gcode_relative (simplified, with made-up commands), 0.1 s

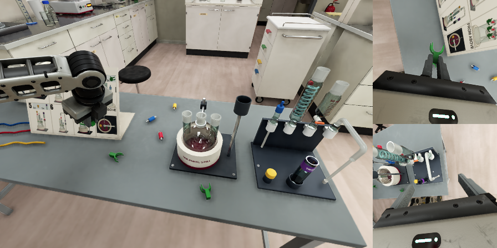R 437 -445 330, 38 18 -91, 3 -98 -19, 110. L 460 355 184, 18 44 -88, 92 -38 0, 12. Base. Head 8 42. Camera 123 12 516, 74 10 -67, 14 -99 0

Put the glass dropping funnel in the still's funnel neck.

T1 G91 G1 X12.1 Y14.3 Z4.6 A-1.0 B-1.1 C1.3 S110.0
T2 G91 G1 X0.0 Y0.0 Z0.0 A0.0 B0.0 C0.0 S0.0
